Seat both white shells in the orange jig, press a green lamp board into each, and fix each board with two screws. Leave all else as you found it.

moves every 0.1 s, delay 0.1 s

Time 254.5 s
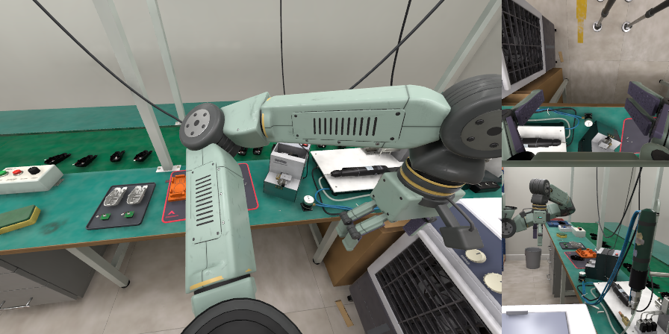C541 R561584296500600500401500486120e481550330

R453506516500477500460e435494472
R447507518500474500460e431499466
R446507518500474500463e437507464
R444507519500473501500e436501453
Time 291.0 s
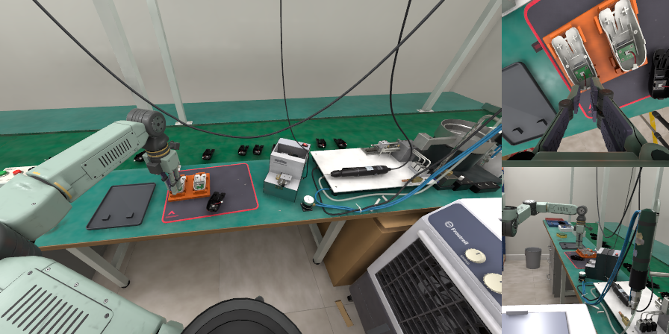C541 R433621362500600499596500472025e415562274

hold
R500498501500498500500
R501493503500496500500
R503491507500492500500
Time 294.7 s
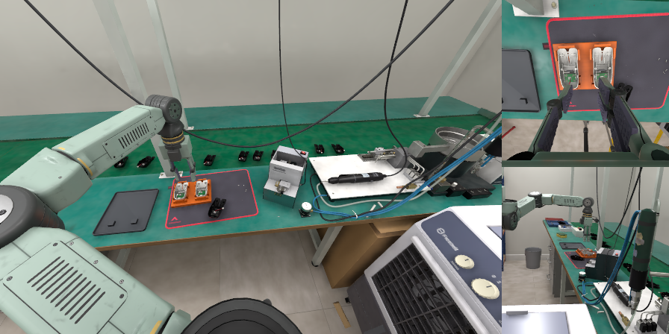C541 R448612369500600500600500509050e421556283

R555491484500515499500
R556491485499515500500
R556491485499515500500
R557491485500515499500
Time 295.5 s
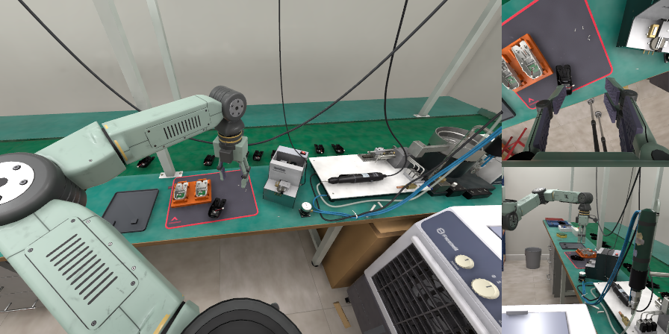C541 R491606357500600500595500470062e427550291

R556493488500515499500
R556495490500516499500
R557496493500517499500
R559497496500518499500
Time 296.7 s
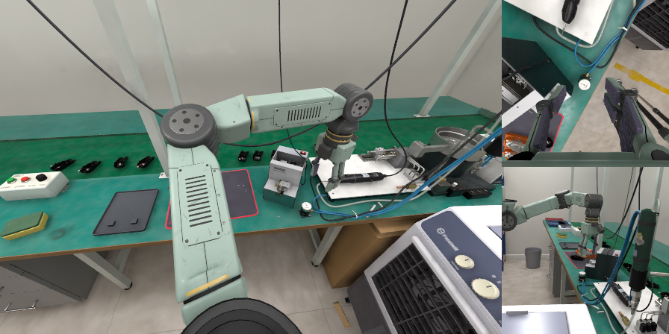C541 R565605358500600499546499411062e479550330

R551511526500517500500
R548512529501515500500
R546513532501514499500
R542515533501514499500
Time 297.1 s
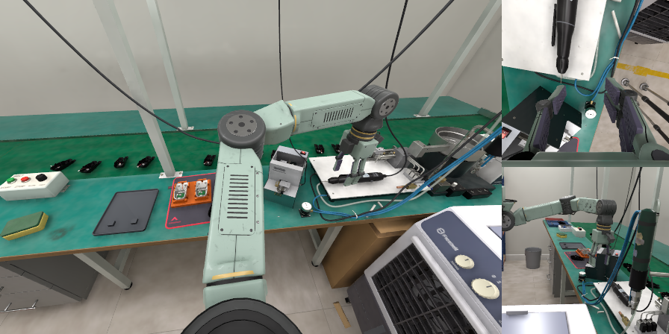C541 R586610369500600499524499403062e503556334

R531517532501511499500
R519518530501507499500
R507517525
R501514519
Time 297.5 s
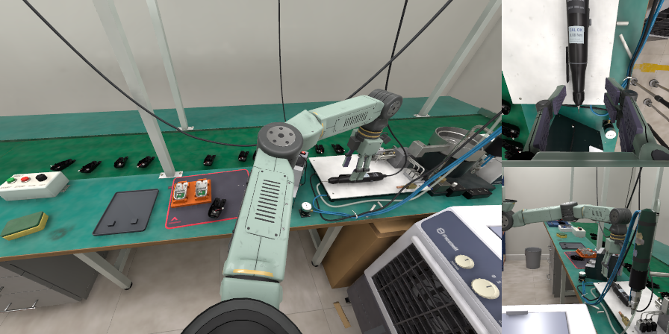C541 R595616379500600498513498401062e517561334

R498509511
R498503505501500500500
hold
hold
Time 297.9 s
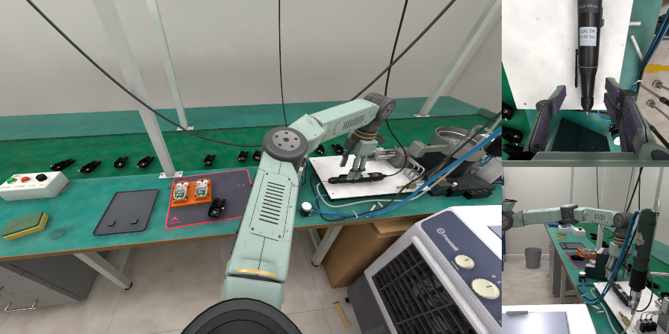C541 R595619383500600499513499401062e520564334

hold
R500500500
hold
hold
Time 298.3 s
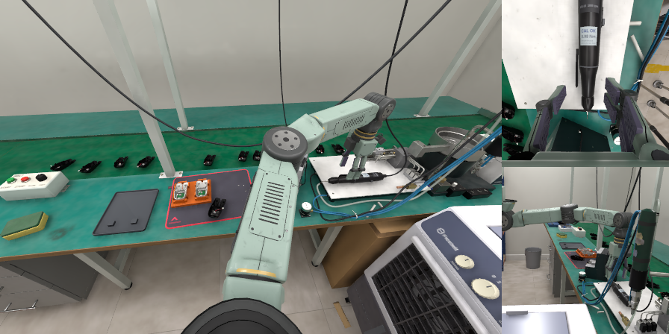C541 R595619383500600499513499401062e519564334

hold
hold
hold
hold
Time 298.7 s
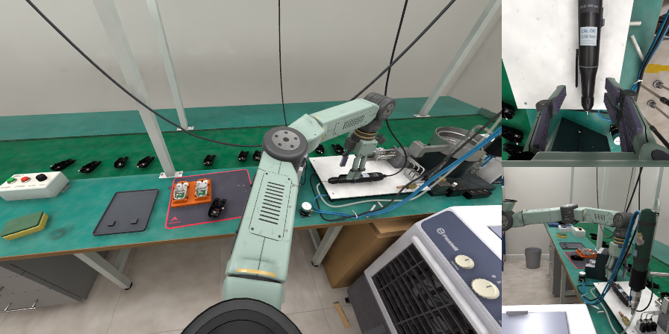C541 R595619383500600499513499401062e519564334

hold
hold
hold
R500508499500500500480
R499516499
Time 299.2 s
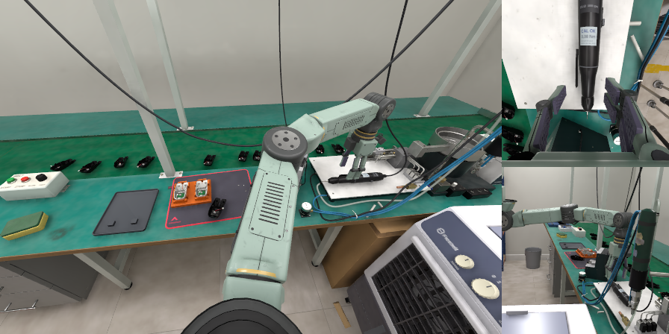C541 R595619383500600499513499401062e519564334

R499520499500501500500
R500519500
R500517500
R500516500
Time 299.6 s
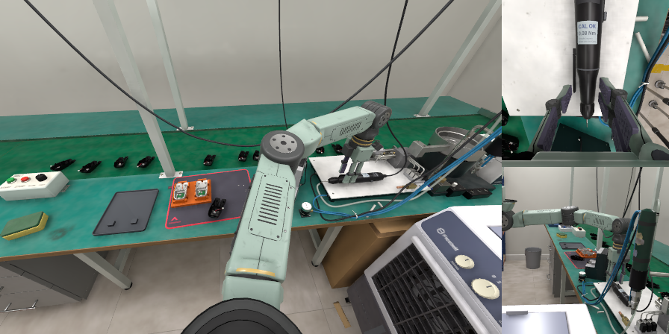C541 R595626383500600499512499401042e518567335

R501512501
R503507501
R504503501
R504501501
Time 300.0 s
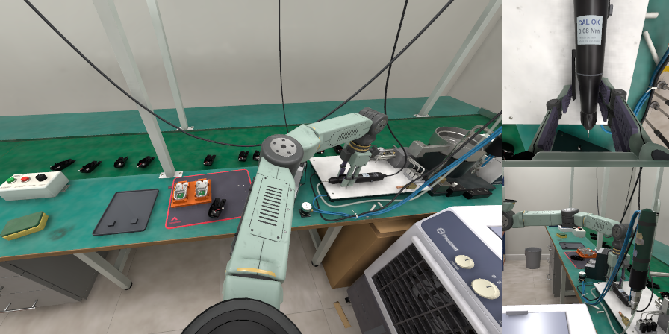C541 R595631383500600499512499401042e519570335

R503500501
hold
hold
R500500500500500500478
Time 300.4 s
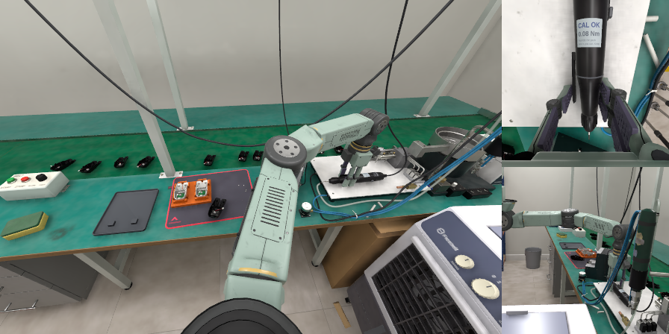C541 R596631383500600499512499401042e520570335

hold
hold
hold
hold
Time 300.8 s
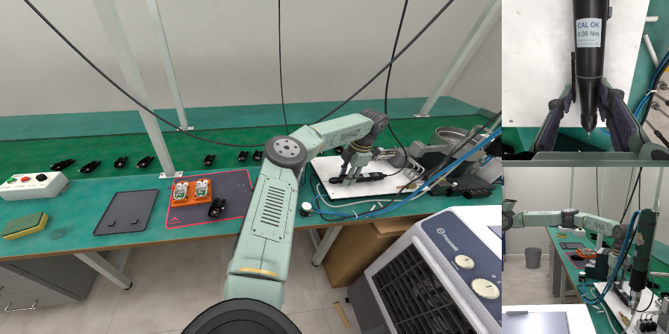C541 R596631383500600499512499401035e520570335

hold
hold
hold
hold
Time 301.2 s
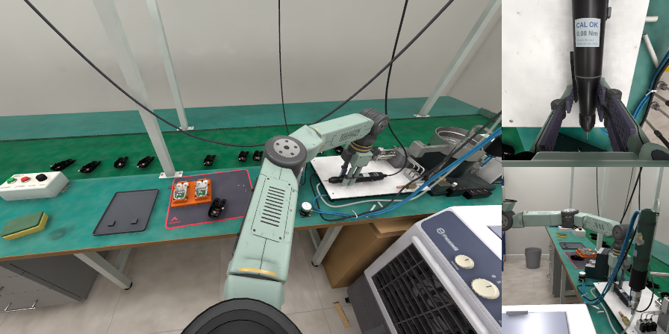C541 R596631383500600499512499401033e520570335

hold
R500490500
R500479498
R502466493
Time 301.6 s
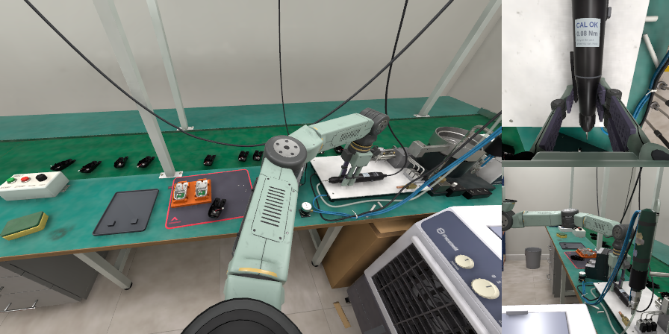C541 R596629383499600499512499401033e521568334

R500458488501500497500
R490458481501500491500
R478462476501500483500
R467468475500500476500
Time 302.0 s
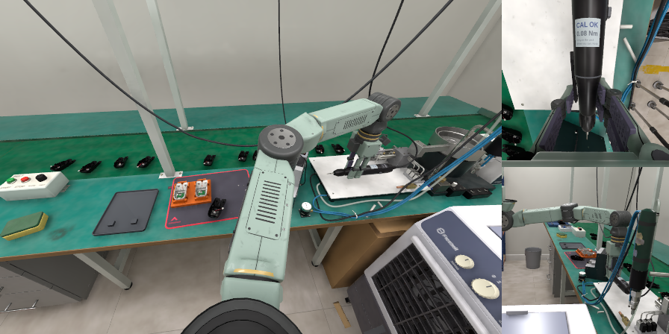C541 R594614377506600501512500401032e505560335

R460473475500500472500e398514495
R457477478500500470500
R457479480501501470500
R457480484501501470500
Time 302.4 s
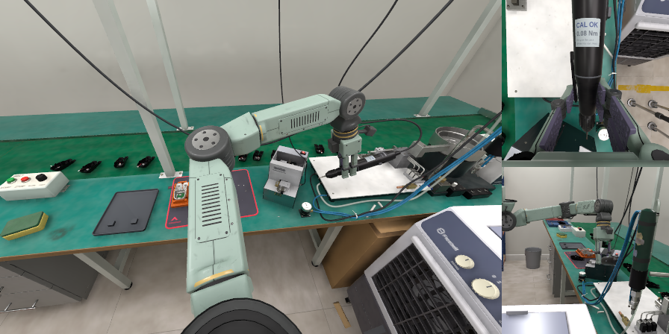C541 R578604368543590503511498401032e466569330

R457482487501501470500
R456484491501501470500
R456486495502502471500
R455487498502502470500
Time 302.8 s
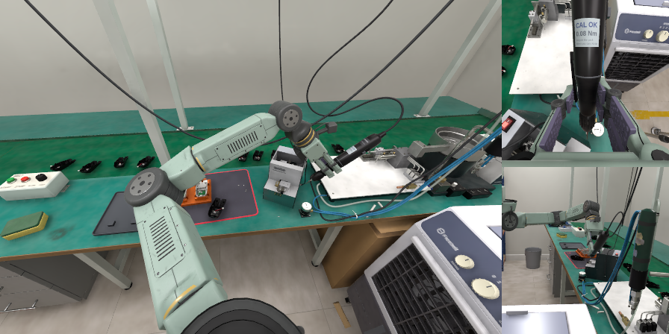C541 R561597362575566504508496400033e440593314

R455489501502501470500
R454492504502501470500
R454493507503501471509
R458496508503502473500
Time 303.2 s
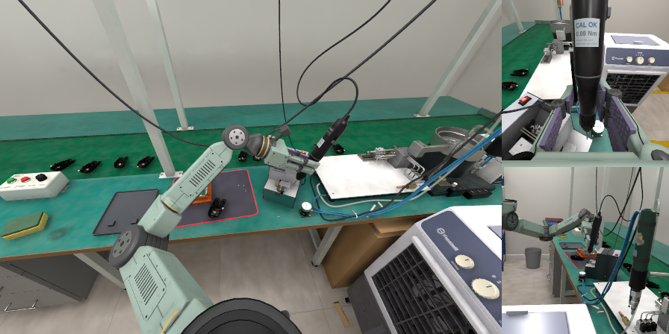C541 R542593363595530504504498400033e436622296

R462499509503501476506
R474506507501501484500
R486511505500501491500
R496509502
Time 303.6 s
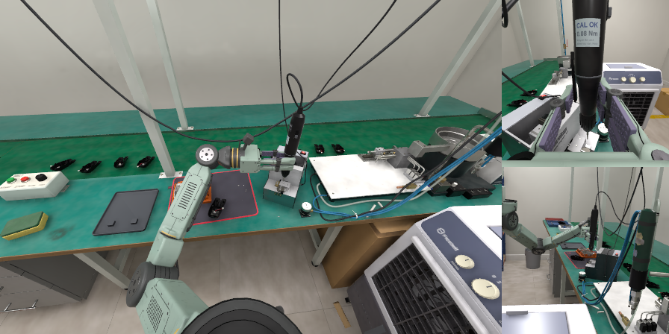C541 R529594366600502502502500400034e442636289

hold
hold
R500500500500499500510
hold
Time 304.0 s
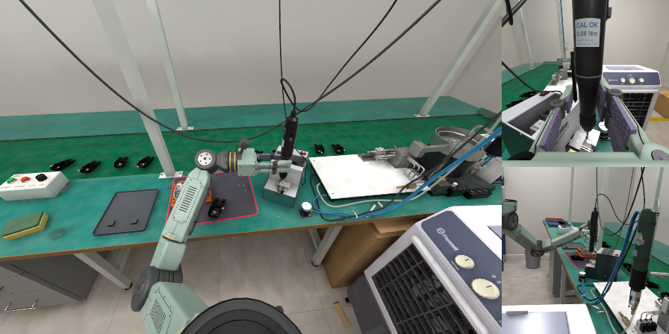C541 R528596366600501502502500400034e443637288

hold
hold
hold
R500499500500500500490
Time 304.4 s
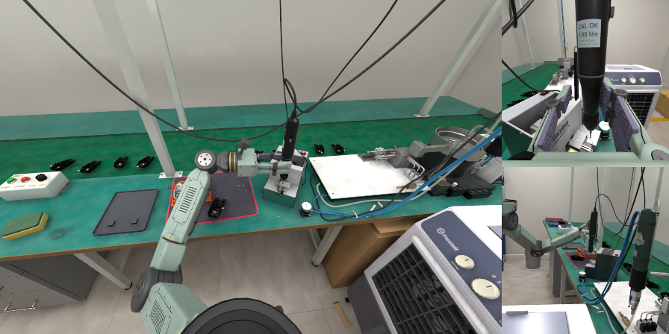C541 R528596366600501503503500400044e443637288

hold
hold
hold
hold
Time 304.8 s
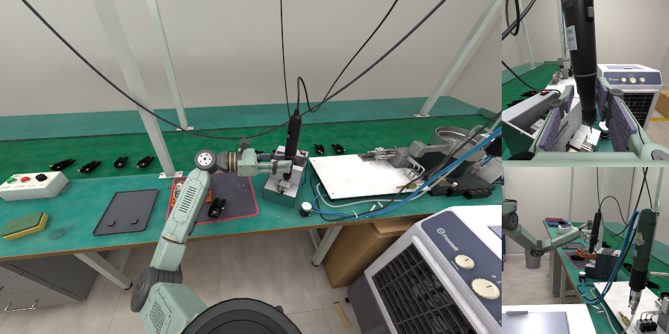C541 R528596366600501503503500400034e442637288

hold
hold
hold
hold
